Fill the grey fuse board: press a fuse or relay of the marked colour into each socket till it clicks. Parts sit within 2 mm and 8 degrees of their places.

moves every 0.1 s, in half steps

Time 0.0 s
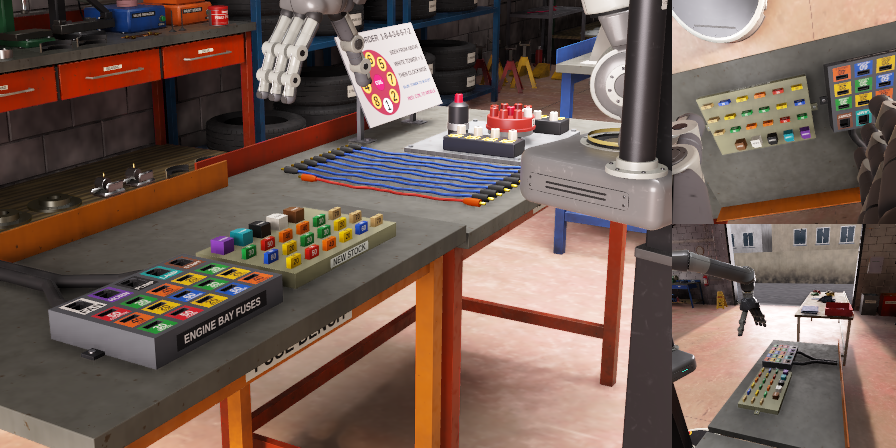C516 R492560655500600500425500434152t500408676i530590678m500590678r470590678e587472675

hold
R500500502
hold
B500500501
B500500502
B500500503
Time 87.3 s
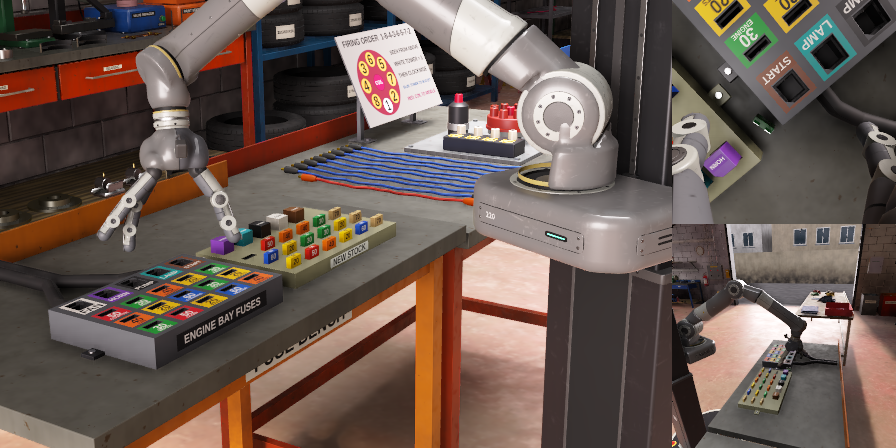C516 R433624660506597475403500477152t500411677i530624657m500588679r470625657e505508638

R500500498502502500500t500501498m500498498
R500498498504508499500t500508499m500489500
R502496500504512499500t500509499m500488500
R502494502506514499500t500511499m500489500
R503494504506514499500t500508499m500489499
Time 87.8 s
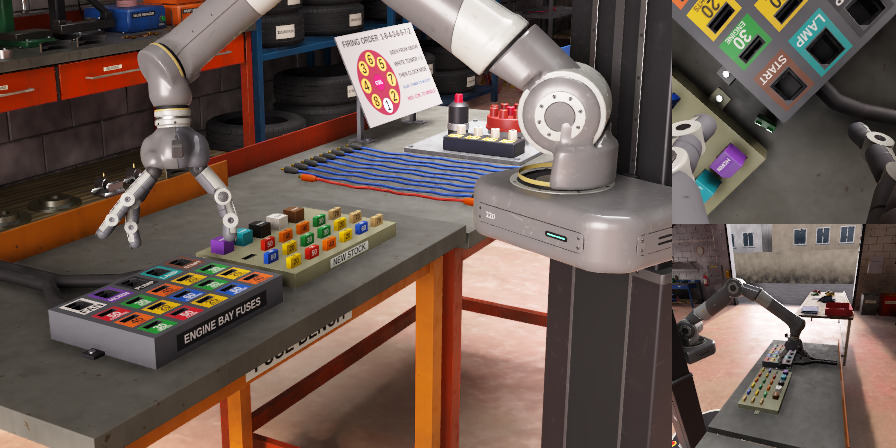C516 R433623660504597478401501486130t500421676i530624657m500575678r470625657e505507635

R505494503506514501500t500507500m500489500
R507494505506514501500t500506500m500489500
R509496507506514499500t500507500m500488500
R509498509506514499500t500507500m500488500
R507500507506514499500t500508500m500488500
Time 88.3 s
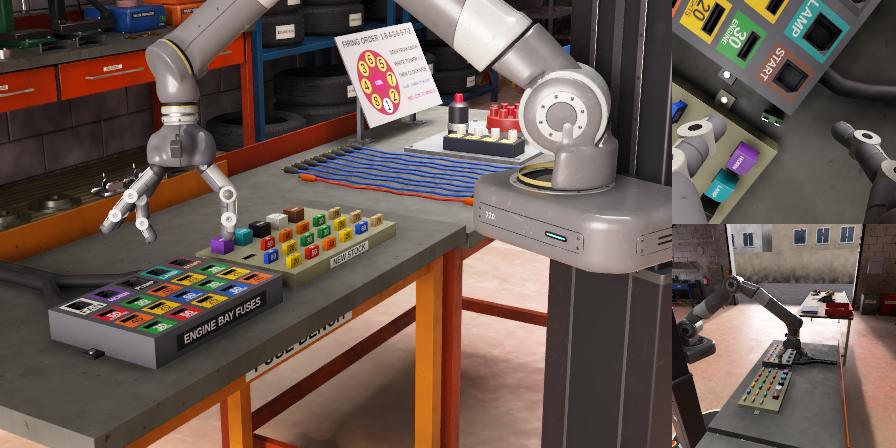C516 R435622662502599483400502500103t500431676i530624657m500557678r470625657e507503632

R507498507506514499500t500508499m500488500
R509498507506512499500t500509500m500488496
R509500507506512499500t500509500m500488491
R507502507506514499500t500510500m500487485
R507504509506514499500t500510500m500488486
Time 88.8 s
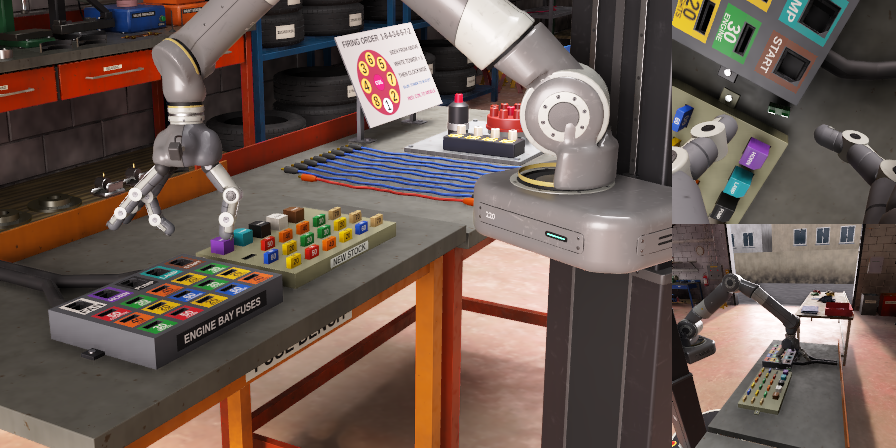C516 R437622664501599488401502514072t500442676i530624657m500537667r470625657e508501629

R507506507506514499500t500510500m500496493
R507506505506514499500t500510496m500497495
R505508503506514499500t500512490m500498498
R503510504506514501500t500512485
R502510502506514501500t500511485
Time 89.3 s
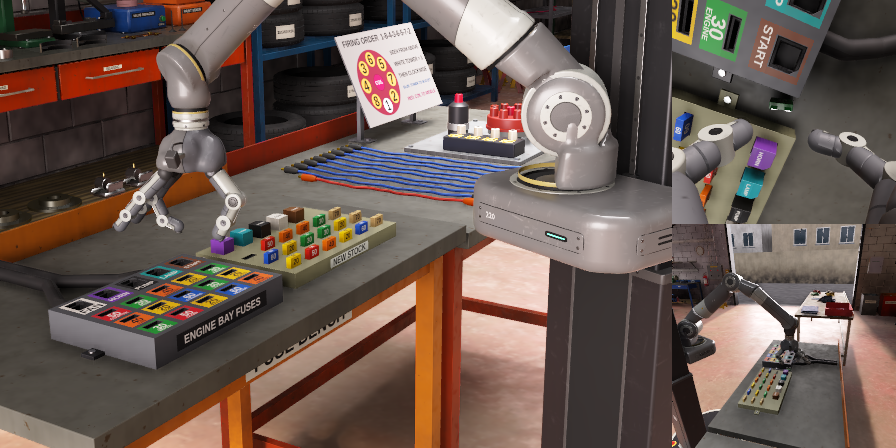C516 R438625666500600494404501528049t500460666i530624657m500532660r470625657e508500626

R502510500506514499500t500511493i500499501m500494498r500499501
R502508500506514499500t500496503i500501500m500499500r500501500
R500508500506512499500t500498501
R500506500506512499500t500499497
R502504498504512499500t500504495
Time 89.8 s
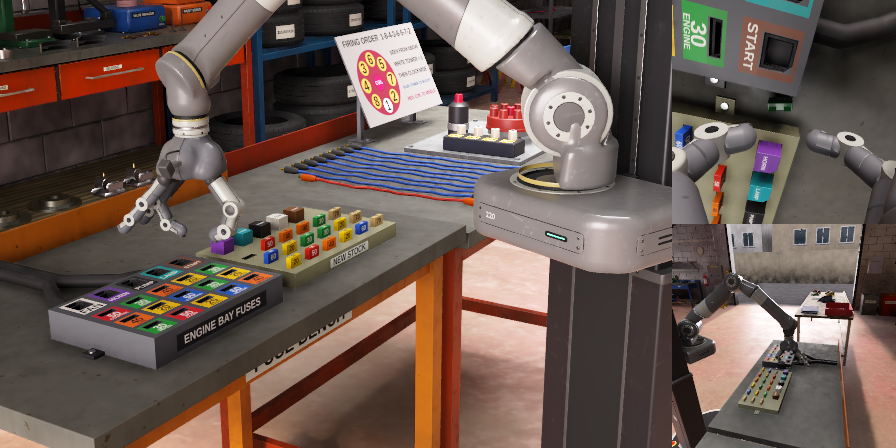C516 R439627666500600499408500540044t500463660i530624657m500530660r470624657e506501622

Rt500503499m500497499r500499500
R500500500502502500500t500510497i500498502m500484493r500497502
Rt500502499i500501499m500501500r500501499
R500500500t500502499m500503502r500505496
Rt500497500m500510504r500508493
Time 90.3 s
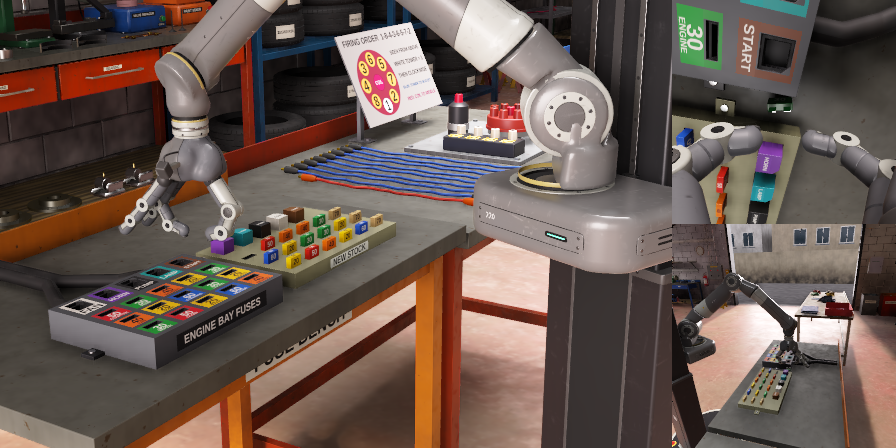C516 R439627666500600500409500542036t500468658i530623658m500528659r470622659e506501621

Rr500504496
Ri500502498
hold
hold
hold
R500486500
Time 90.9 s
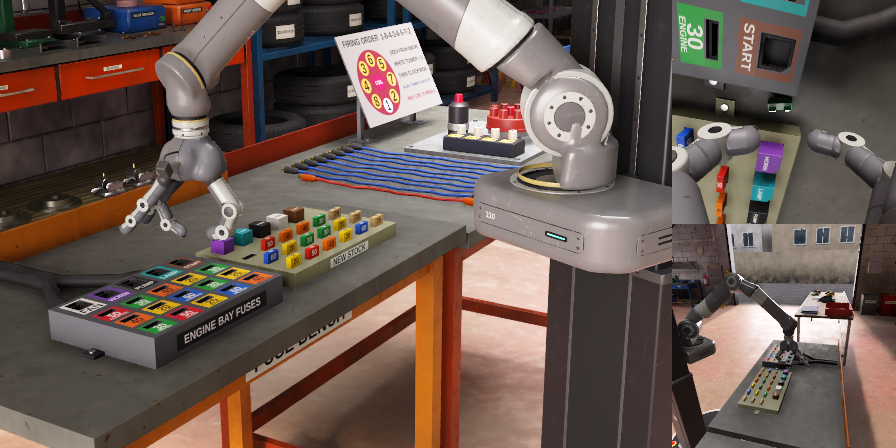C516 R439627666500600500409500542041t500466657i530623659m500531660r470625657e506501621

R500474500
R500470500
R500476500
R500486500
hold
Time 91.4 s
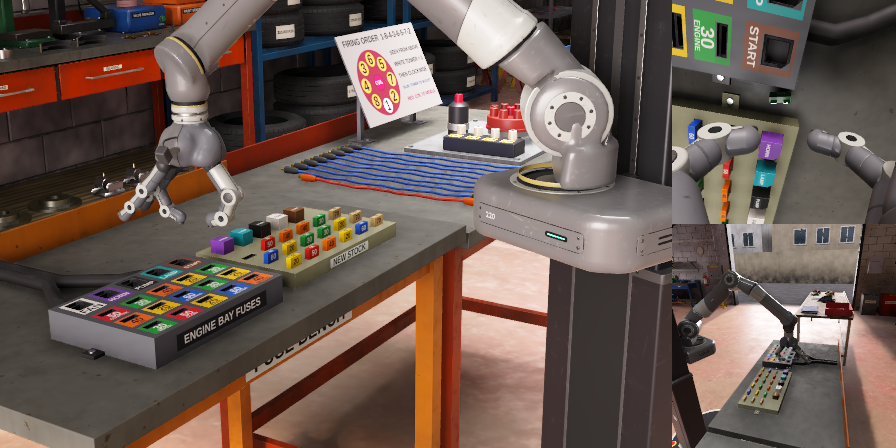C516 R439621666500600500409500542041t500466658i530623659m500531660r470625657e509498620

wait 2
Rt500498503m500502502
Rt500486514m500515512
Rt500464521m500536519
Rt500451517m500546516
Rt500455506m500540507
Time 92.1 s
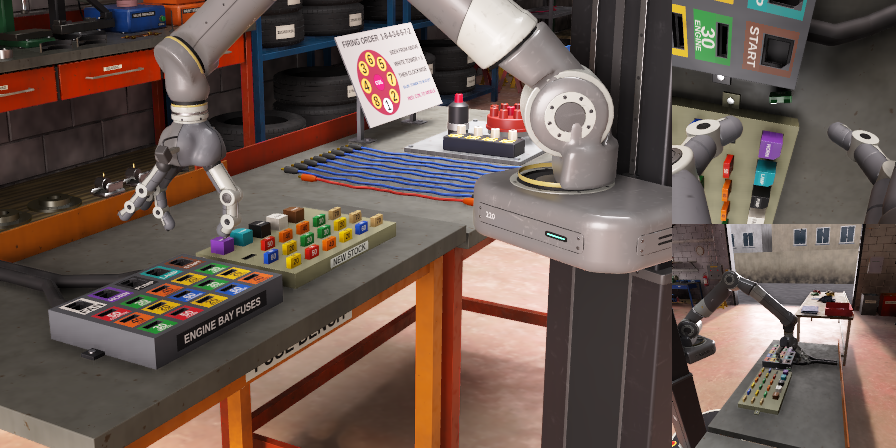C516 R439621666500600500409500542102t500438678i530623659m500563679r470625657e509498620

Rt500471499m500527500
Rt500485497
Rm500506499
hold
R500500500494498503500t500508500i500502498m500492500
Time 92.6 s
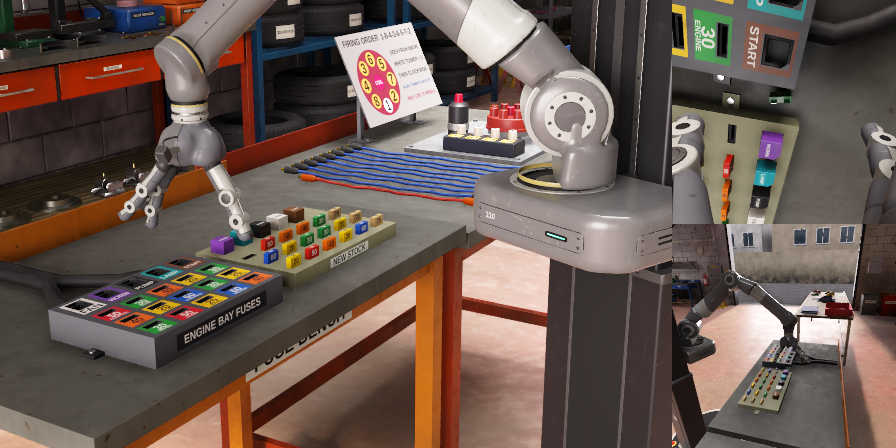C516 R439621666500600500409500542152t500407676i530623659m500590678r470625657e509498620

R502502502483496507500t500512500m500488500
R503502504475496510500
R501502504474496512500t500509499m500490499
R500504502474494512500t500507499m500490499
R502506502474494512500t500507499m500489499
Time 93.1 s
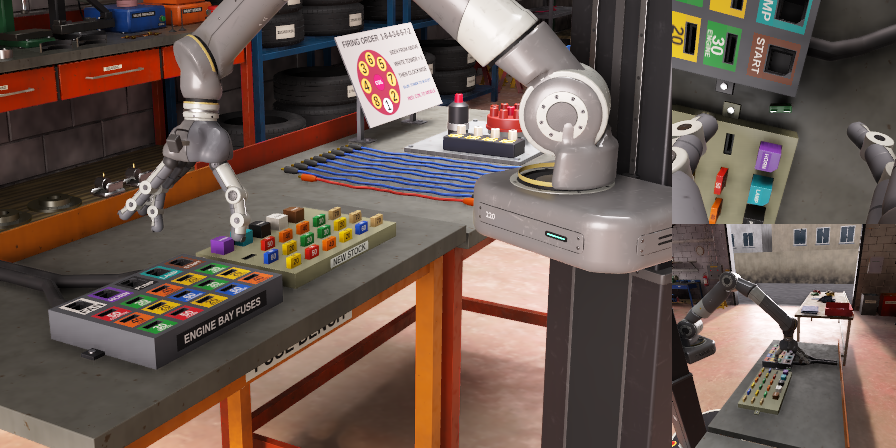C516 R439622665492598479407500537128t500422676i530622660m500574678r470625657e511499633

R503506504474496512500t500507500m500489500
R503506504474496512500t500507500m500488500e506518550
R500506502479496509500t500507500m500487500
R500506498489498506500t500508500m500488500
R502506498t500508499m500488500
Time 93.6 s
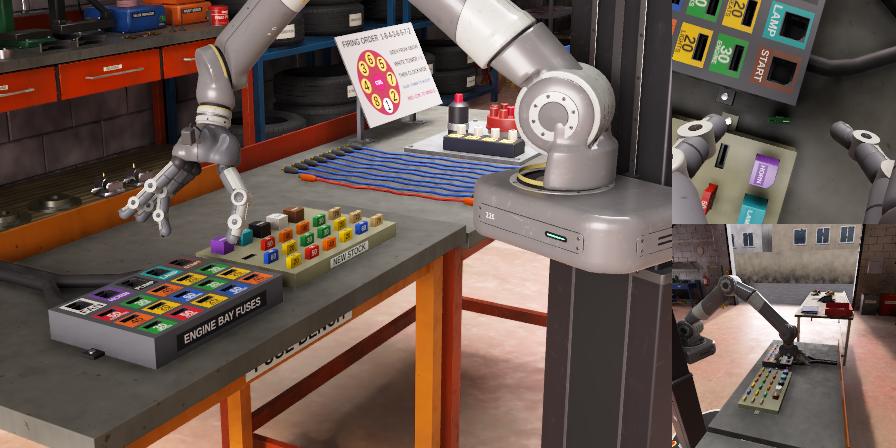C516 R439623665484591461406498534101t500431676i530622660m500556678r470625657e513502644

R502504498t500509499m500488500
R500504500t500509500m500488500
R500506500t500510500m500488500
R500506498t500510500m500488500
R502504498t500510500m500489500
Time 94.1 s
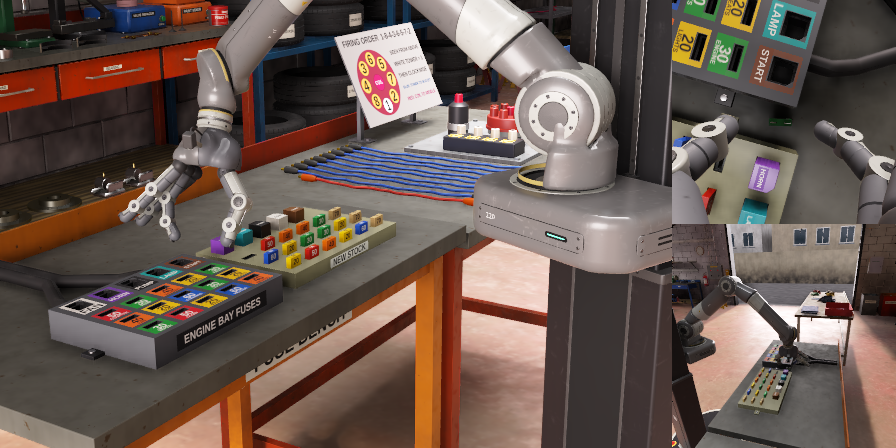C516 R439625665484590460406498534072t500444676i530622660m500539678r470625657e513503644

R502504498t500511500m500495500
R500504498t500512500m500495500
R500504498t500512500
R500504498t500512500
R500504498t500507500m500499500
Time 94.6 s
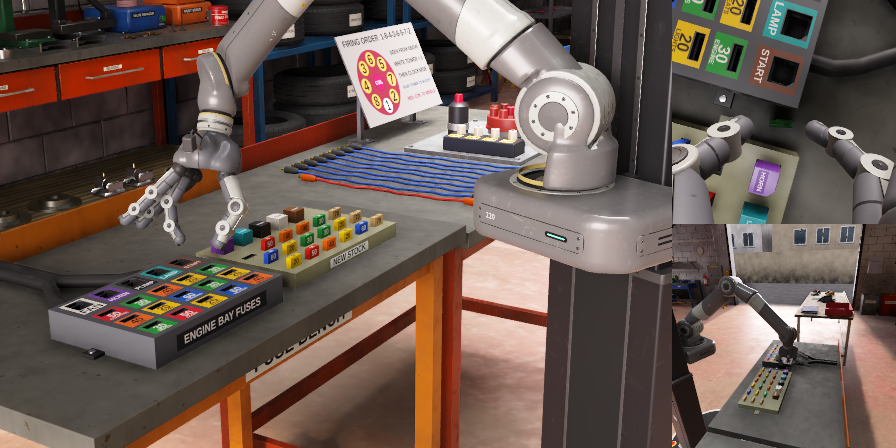C516 R439626665484590460406498534049t500459676i530622660m500531678r470625657e512503644

R500504498t500508498i500501499m500486496r500497503
R500504498t500503500i500503497m500500501r500501500
Rt500508498i500502498m500489497r500499501
R502502500t500502501i500505496m500507502r500501499
hold
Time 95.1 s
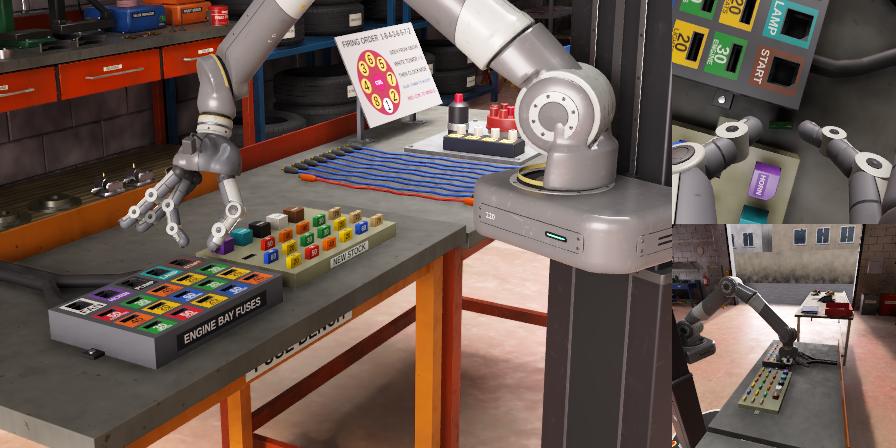C516 R439627664484590460406498534033t500467675i530621660m500523676r470622659e512504644

Ri500504496r500503497
Ri500501499
hold
R500508500r500504496
R500526500
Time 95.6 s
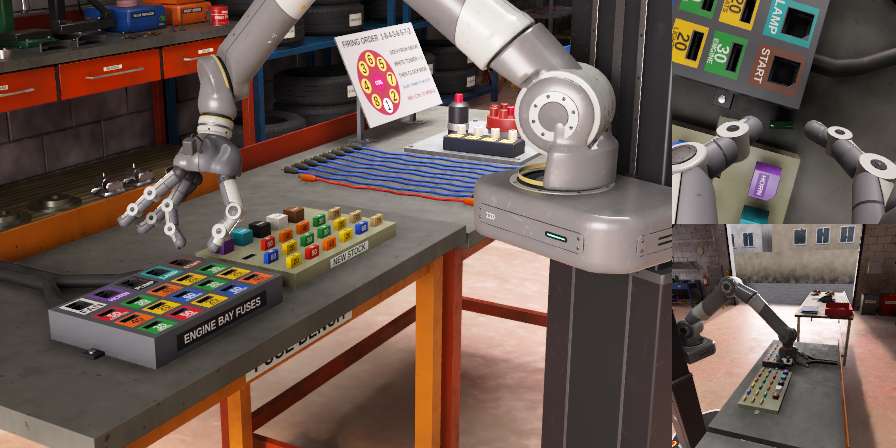C516 R439628664484590460406498534041t500466676i530625657m500531678r470622659e512504645

R500542500
R500548500
R500538502
R500522502
R500508500
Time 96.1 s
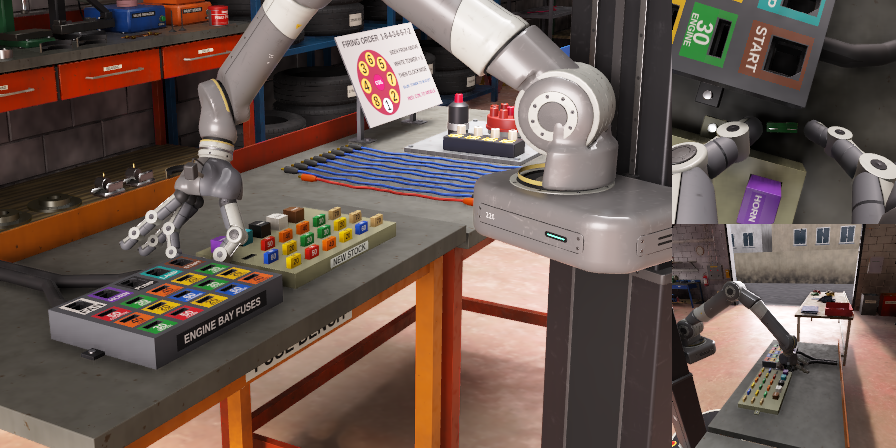C516 R439638665484590460406498534041t500466676i530625657m500531678r470622659e509509647

hold
hold
R500500498t500505500m500495500r500503498
hold
R500500498t500505500m500495500
Rt500505500m500495500
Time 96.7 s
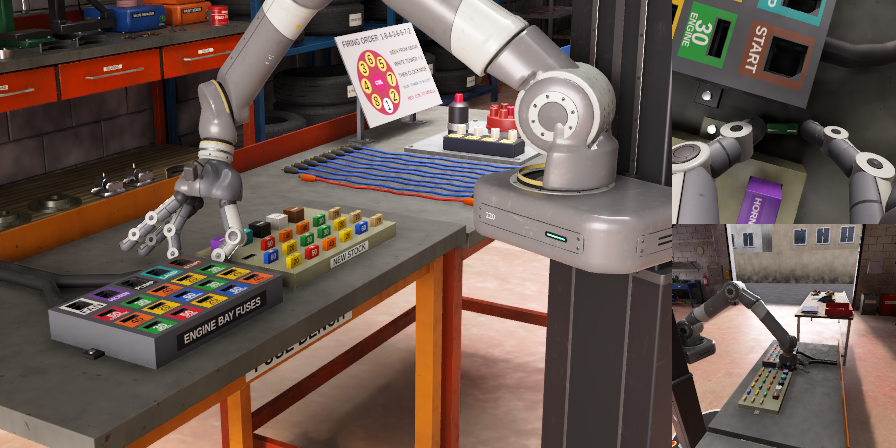C516 R439638664484590460406498534033t500470676i530625657m500526678r470624657e509509647

Rt500505500m500495500
Rt500505500m500495500
Rt500501500m500498500
Rt500504498i500497502m500493497r500498502
Rt500507497i500493506m500487495r500493506
R500500500t500509496i500493506m500485494
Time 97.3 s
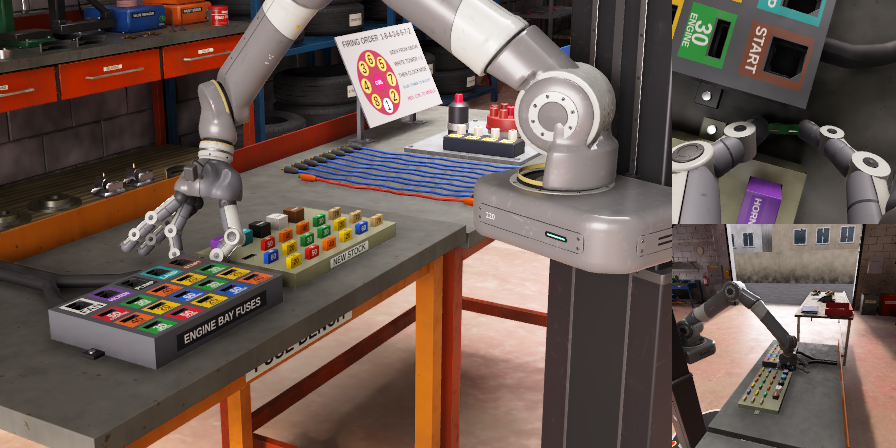C516 R439638664484590460406498534026t500473676i530622659m500523678r470623659e509509647

R500492500t500506498i500492506m500491497r500492506
R500484500t500503499i500492506m500495498r500492506
R500484500i500492506r500492506
R500488500i500492505r500492505
R500484500i500492505r500492505
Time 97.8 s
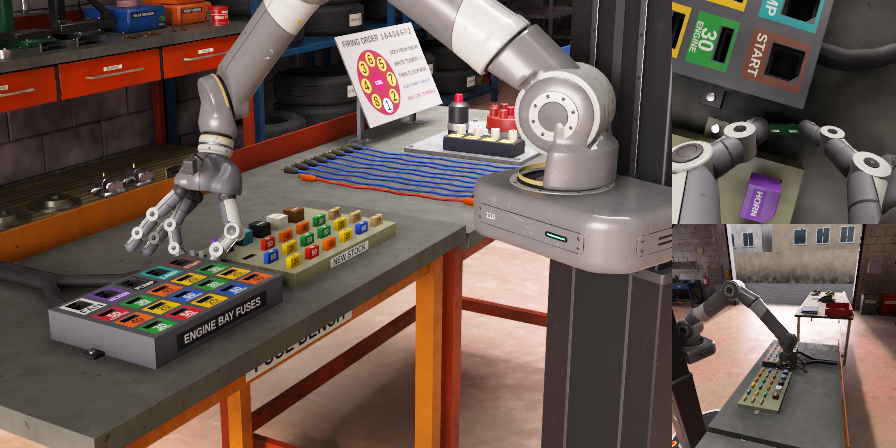C516 R439635664484590461406498534026t500473675i530611668m500523678r470611668e509508646

R500478500
R502470500i500495503r500494503
R500468500502500498500
R500464498515504494500
R500464498527508490500t500504499m500493498r500499501
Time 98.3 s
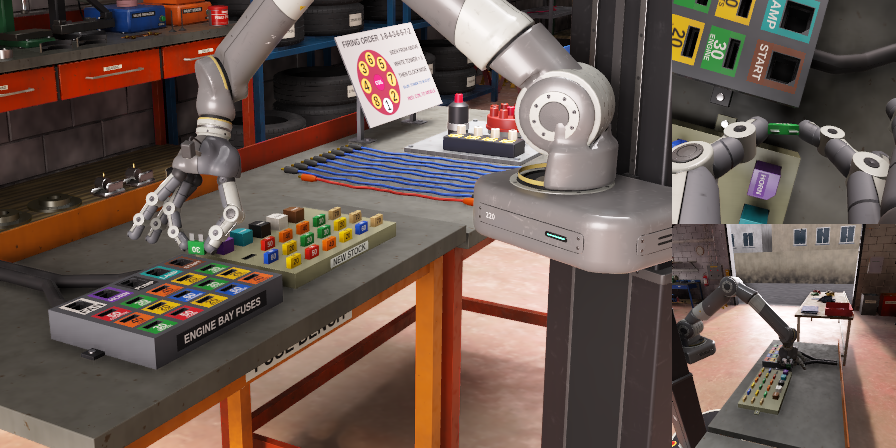C516 R439627665485593465406499535026t500473675i530603672m500523678r470602672e512502642

R504466499532508487500t500505499i500497502m500492498r500498502
R509474509534508484500t500506498i500495502m500490497r500496503
R513484518534508484500t500507498i500495502m500489497r500494503
R516492522532508485500t500508498i500496502m500488496r500496502
R518498523532508483500t500509498i500497502m500486496r500497501
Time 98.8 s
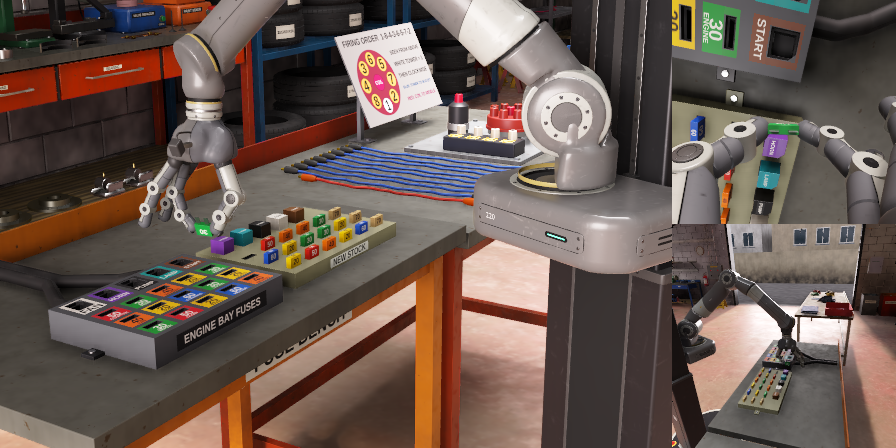C516 R442621668497600495410499543025t500474675i530598675m500522678r470597675e511497624

R516502526534508483500i500497501r500498501
R516504524534508483500i500497501r500498501
R516504524533508481500t500509497m500486495
R516510522531508481500
R513516516531508481500
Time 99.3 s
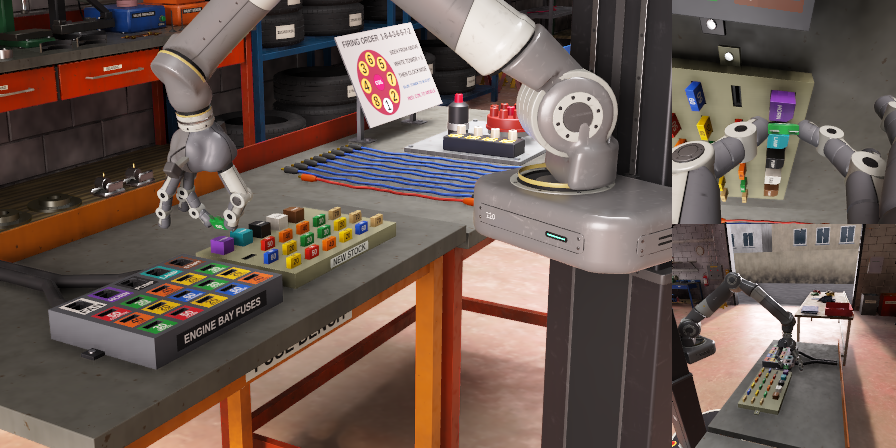C516 R447622676514596524413500550025t500474676i530595676m500522678r470595676e504502609

R506518511533508481500
R501518504529508481500
R500514500518504489500
R500508500507502495500
Rt500507498m500488496r500499500
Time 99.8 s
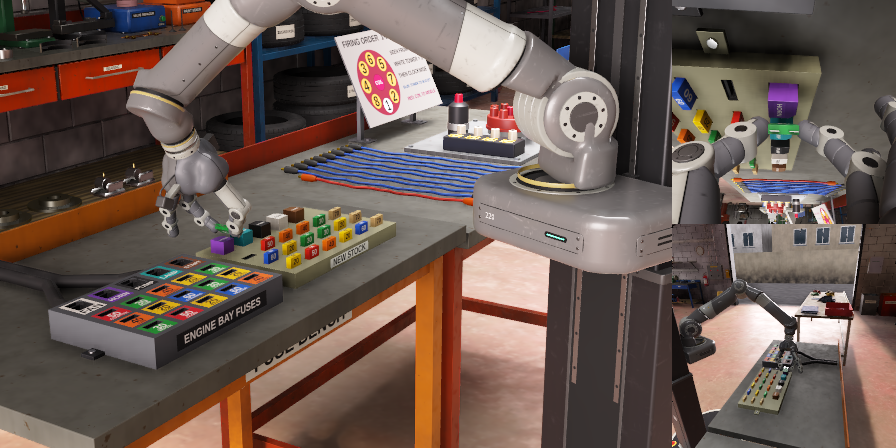C516 R448625678528587542416500555025t500474675i530595676m500522678r470595676e497514598

R500502500t500504499m500493498
Rt500503499i500503499m500494498r500502499
Ri500505498r500505498
Ri500506497m500494498r500506497
R500506498r500505497
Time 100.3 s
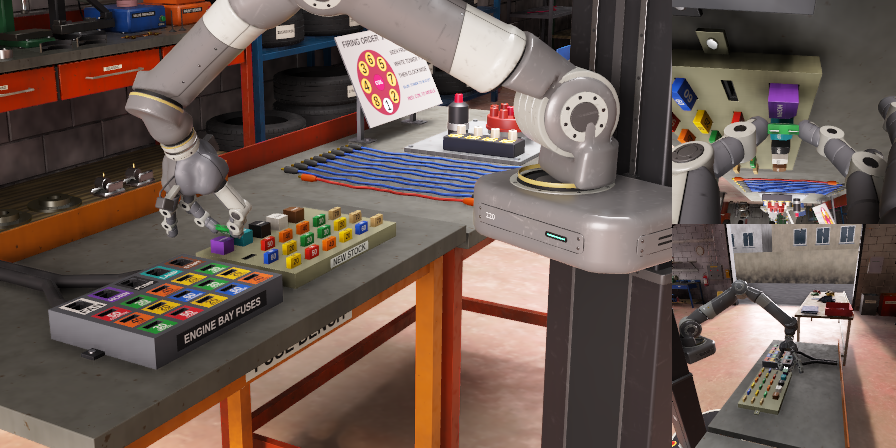C516 R448626678528587542416500555026t500473676i530599675m500523678r470598675e496514598

R499510496
R497510494
R497506494i500502499r500502499
R497506494
R497506496
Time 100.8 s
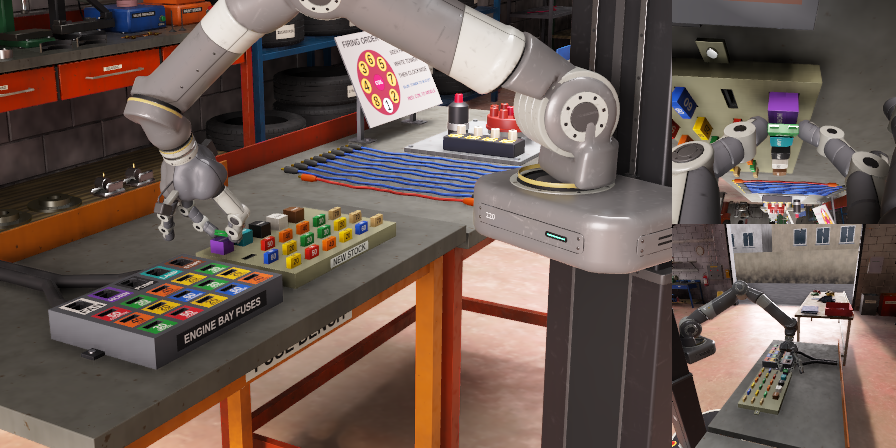C516 R448628676528587542416500555026t500473676i530602673m500523678r470602673e496515598

R500504498
hold
hold
Rt500503499m500496499
Rt500501500m500499500
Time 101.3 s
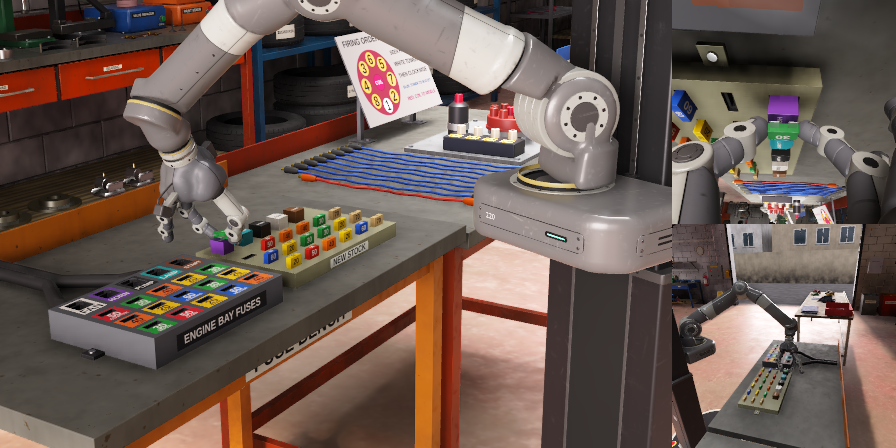C516 R448628676528587542416500555026t500473676i530602673m500523678r470602672e496516598

Rt500499500m500501500
Rt500498500m500502500
Rt500496500m500503500
Rt500495500m500504500
Ri500511493m500505500r500511494
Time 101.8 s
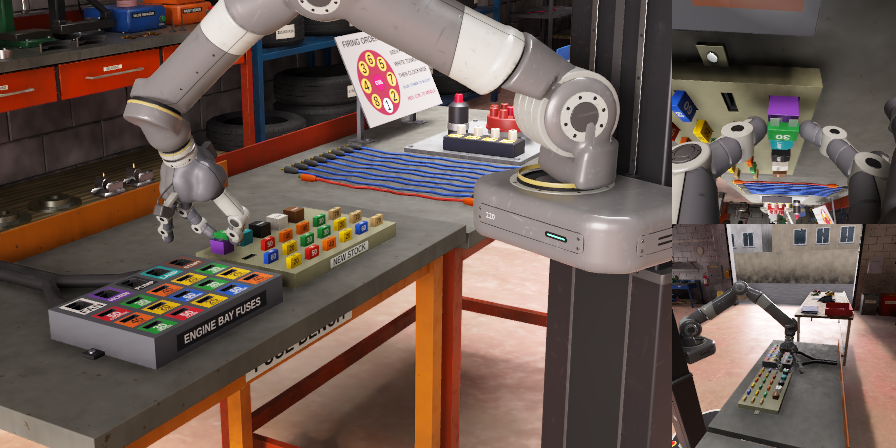C516 R448628676528587542416500555033t500470676i530602673m500526678r470602672e496516598

R500500500i500515491m500504500r500515491
Ri500515490r500516489
Ri500512491r500512490
Ri500508493m500501500r500509493
Ri500506495r500506495
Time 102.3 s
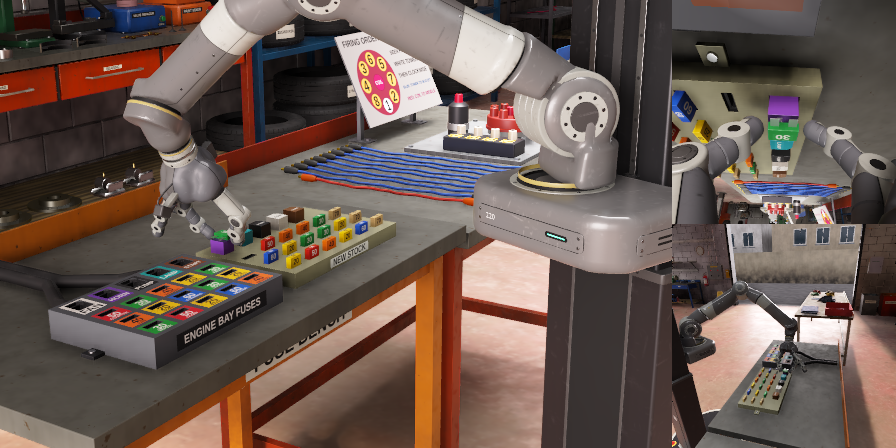C516 R448628676528587542416500555039t500467676i530621660m500530678r470621660e496516598

R500500500498500502500i500504497
R503500504487500510500r500501499
R505498507474500516500
R506496511469500519500
R506498511469500521500
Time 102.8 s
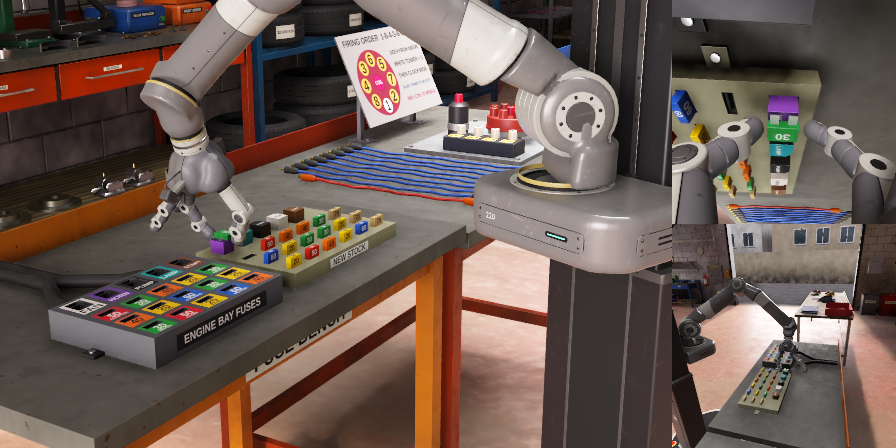C516 R448629677519594528416501555040t500467676i530625657m500531678r470624657e500508608

R505498507469500521500
R507498509469500521500
R508498511469500521500
R506498509469500519500
R506500509469500519500
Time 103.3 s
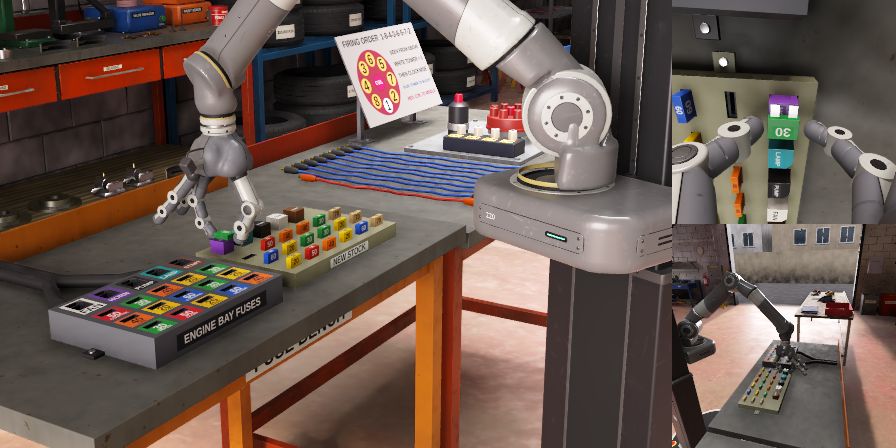C516 R449628679500600499416500554040t500467676i530625657m500531678r470624657e509500628

R506500509469502521500
R507502509467502521500
R506502509469500519500
R503500506482500511500
hold
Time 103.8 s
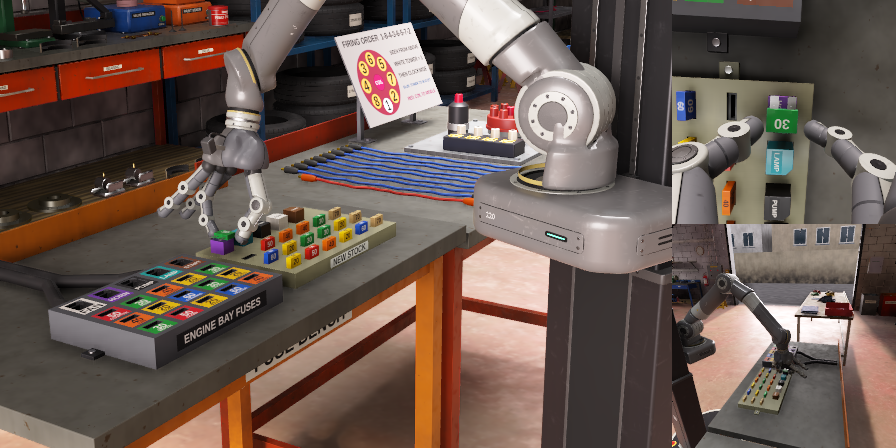C516 R450628681484595475416500555040t500467676i530625657m500531678r470624657e516500645

R499500496498500502500
hold
hold
Rt500504500m500495500
Rt500505500
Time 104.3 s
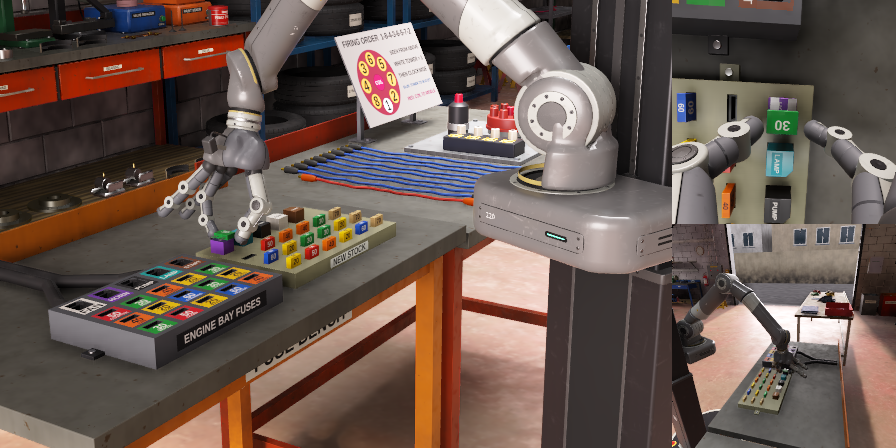C516 R450628680483595474416500555039t500468676i530625657m500530678r470624657e517500646

Rt500505500m500495500
Rt500505500m500495500
Rt500505500m500495500
Rt500505500m500495500
Rt500502500m500497499
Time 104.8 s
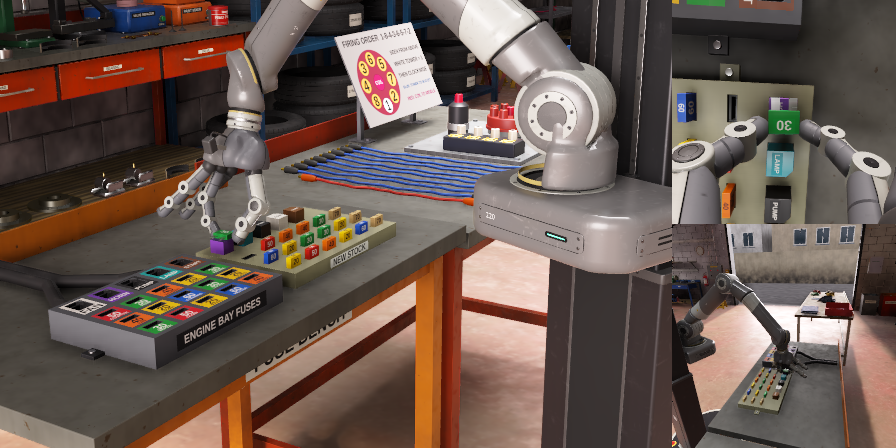C516 R450628681483595474416500555027t500474676i530625657m500524679r470624657e517500646

Rt500505498i500498502m500491497r500496504
Rt500508497i500493506m500486495r500493506
Rt500509496i500491508m500485494
Rt500510497i500491507m500484495r500492506
R500494500i500492506r500492506
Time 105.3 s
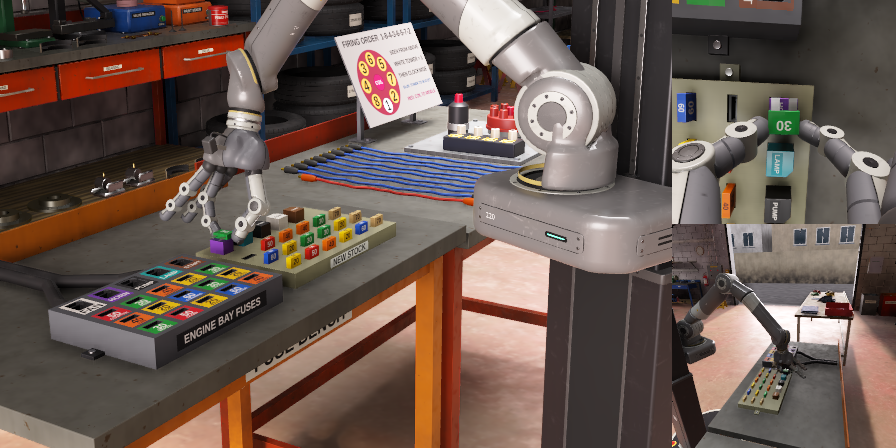C516 R450628681483595474416500555025t500474676i530616664m500523678r470617663e517500646

R500486500i500493505r500492506
R500478500i500497502r500492505
R502474500r500492505
R500482500i500501499r500492505
R500494498r500492505
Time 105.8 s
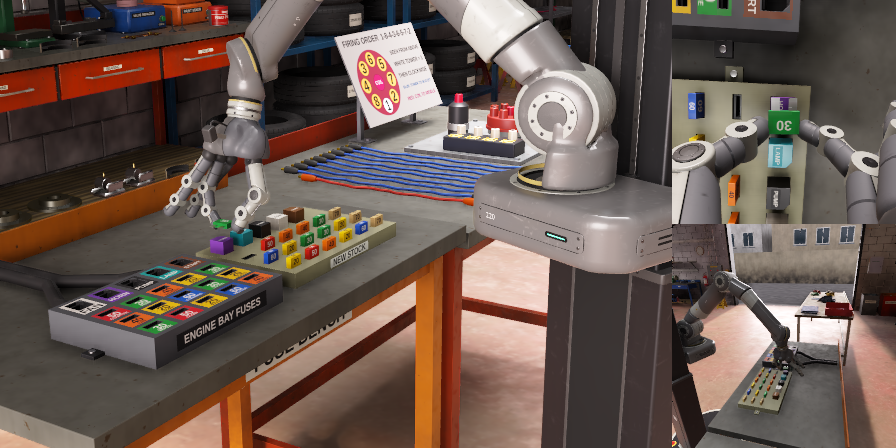C516 R450623681483595474416500555025t500474676i530605672m500523678r470606671e518497644

hold
R500500500
R500498500502500498500
R500496498511500492500
R497492494522500486500
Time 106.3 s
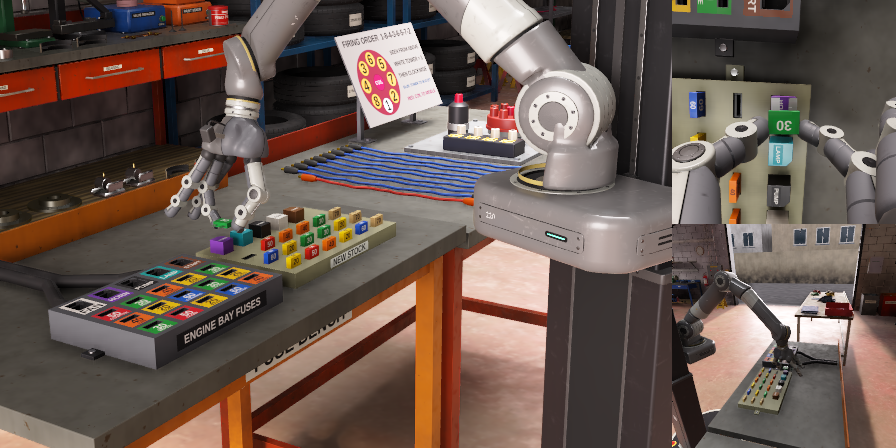C516 R450623681485596477416500555025t500474676i530603673m500523678r470600675e517497642

R496484490527500481500
R494478487527500481500
R486478478527500481500
R481484467529500481500
R478492461529500481500
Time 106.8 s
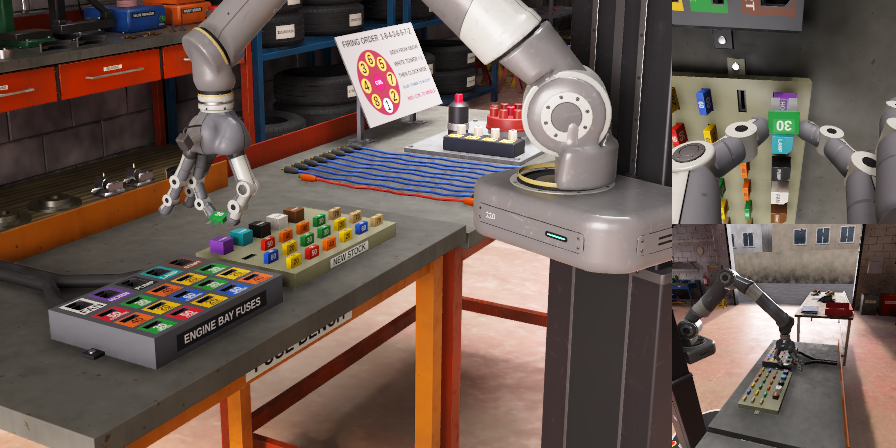C516 R448619676502600503417500555025t500474676i530603673m500523678r470600675e512496623

R478498461527498481500
R480500461527498481500
R480502461527500481500
R480506461527500481500
R480514463528500483500
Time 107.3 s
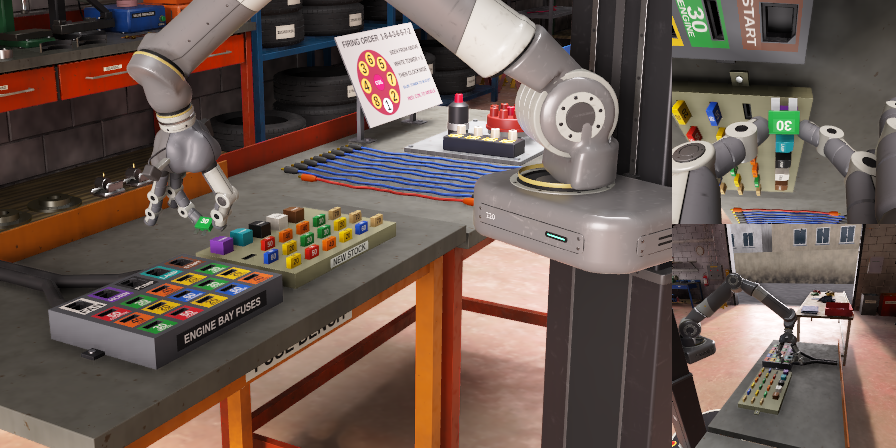C516 R442619666519594528416501555025t500474676i530603673m500523678r470600675e503504604

R485524470528500483500
R491528479528498483500
R494528491517498489500
R498524498
R500512502
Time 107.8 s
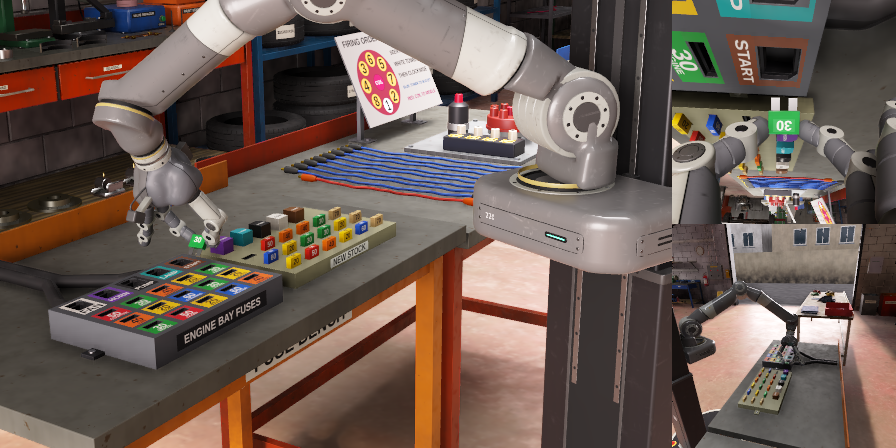C516 R440625661529585544416500555025t500474676i530603673m500523678r470600675e496516593

R500506500500500500500
R500502498
hold
hold
hold
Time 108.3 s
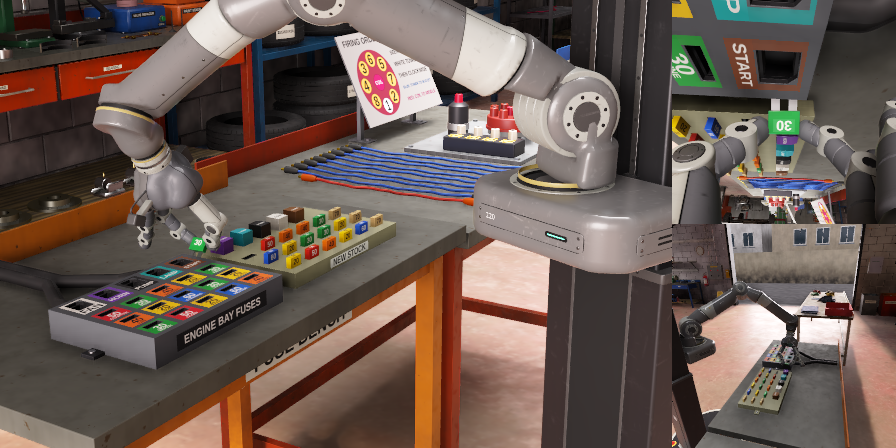C516 R440626661529585544416500555025t500474676i530603673m500523678r470600675e496517593

R497500494
R494500491498500500500
R494496491489500508500
R497492494480500513500
R500490498476500516500
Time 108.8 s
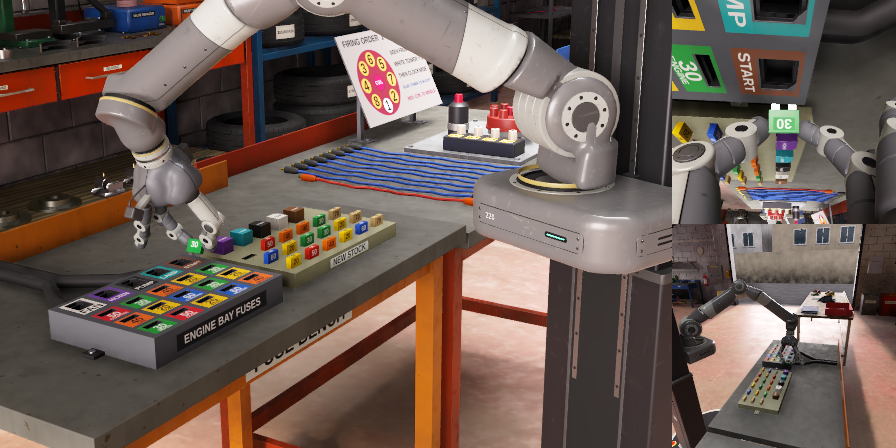C516 R439625660524589538416500554025t500474676i530603673m500523678r470600675e498513596

R497494496476500516500
R497494494474500516500
R497494494474500516500
R497494496474502516500
R497496494476502516500
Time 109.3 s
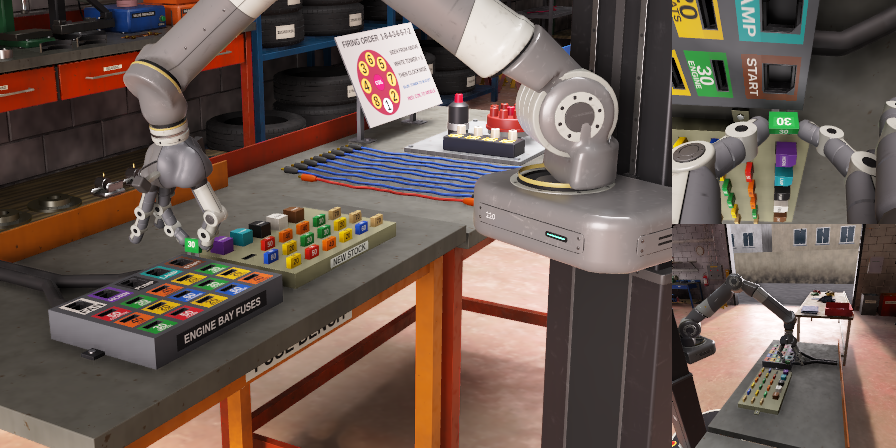C516 R438624658510598515416500555025t500474676i530603673m500523678r470600675e504503608

R497498494476500516500
R497496496476500514500
R500488500485500508500
R500480502495500505500
R500484498
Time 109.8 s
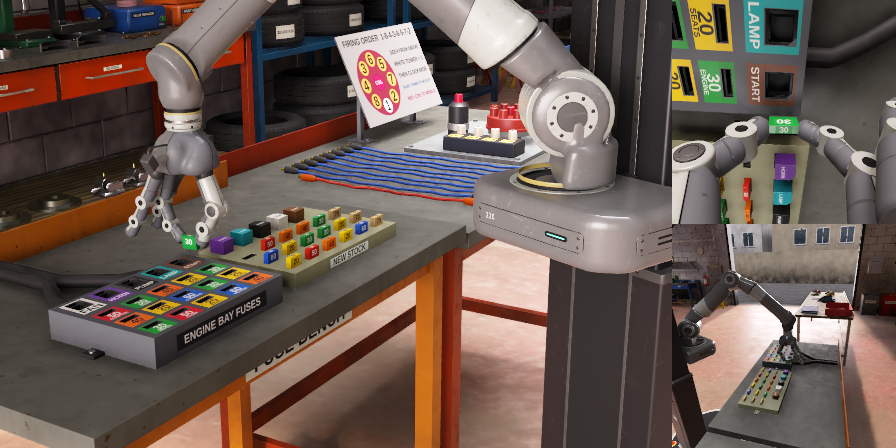C516 R437622657500600500416500555025t500474676i530603673m500523678r470600675e509497617

hold
hold
hold
hold
R502492498500514500500
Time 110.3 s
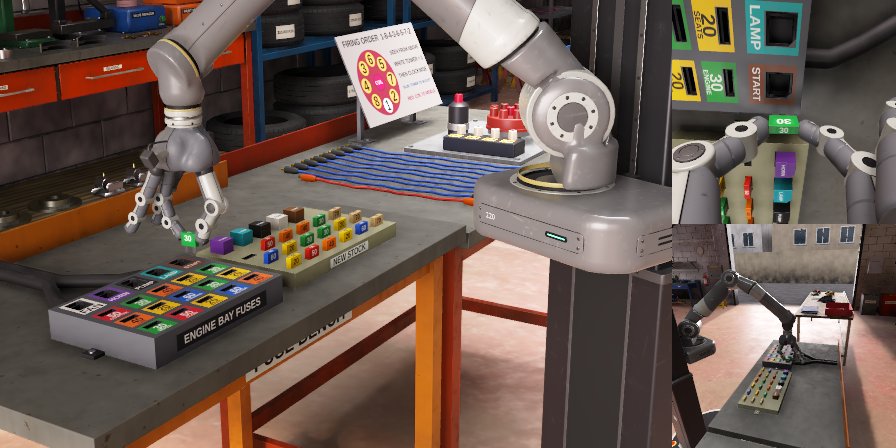C516 R437621657500600500416500555025t500474676i530603673m500523678r470600675e509497617

R501484494500530500500
R499482478502534500500
R498484462502532500500
R497488442502532500500
R497494428502534500500
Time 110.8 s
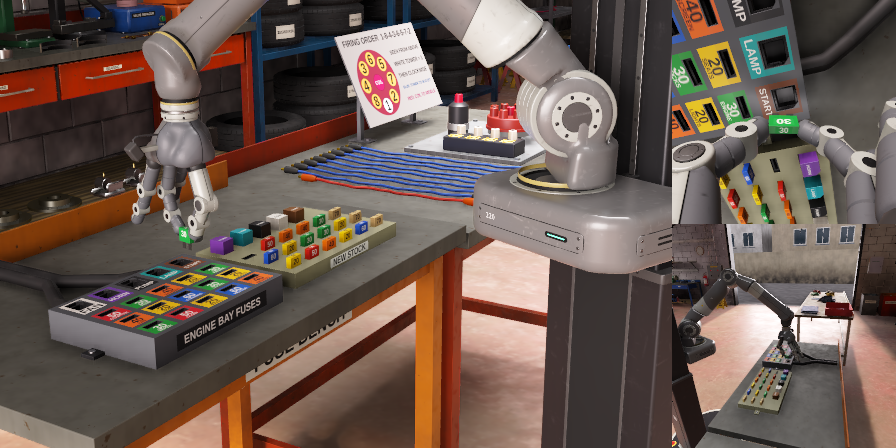C516 R437617649500600501437499577025t500474676i530603673m500523678r470600675e511495609

R496500424502534500500
R496502424502532498500
R496500424500532498500
R496500424500532500500
R496500424502532500500
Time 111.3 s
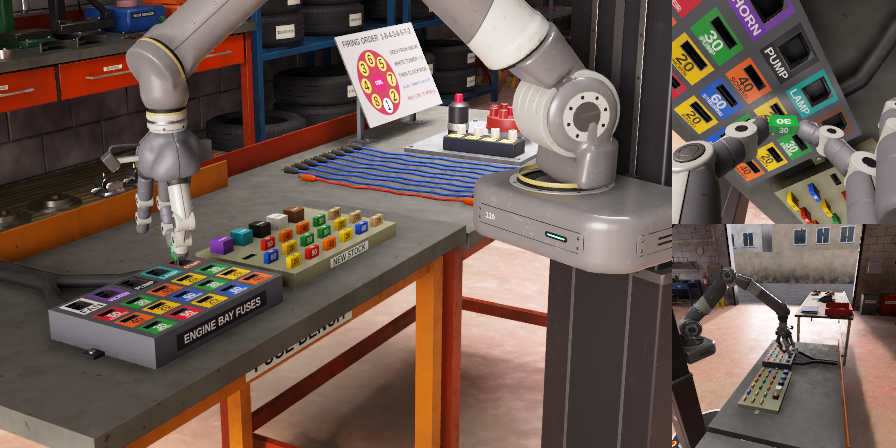C516 R436617627501600502465498594025t500474676i530603673m500523678r470600675e513495595

R496500426502532500500
R496500424500532500500
R496500424500534500500
R496500426502534498500
R496500424502532498500
